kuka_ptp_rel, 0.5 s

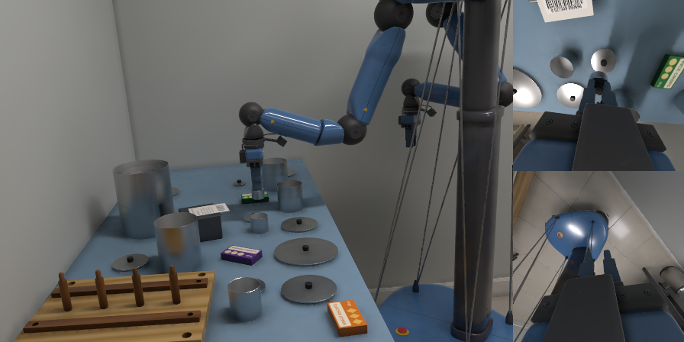R joints -2 -40 141 0 -101 0, 193 -210 97, 0 0 -100, 5 -100 0, 21. L joints 47 17 94 0 -111 -11, 387 549 118, 0 0 -100, 59 -81 0, 16. Torso joints 733. Base. Camera -558 1699 574, 61 -75 -27, -78 -62 -8

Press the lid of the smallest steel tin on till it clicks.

R: PTP_REL {A1 -0.14, A2 0.17, A3 -0.09, A4 -0.02, A5 -0.14, A6 0.14}
L: PTP_REL {A1 9.04, A2 3.04, A3 -5.94, A4 -0.05, A5 2.89, A6 -3.53}
L: GRIP(0.4)
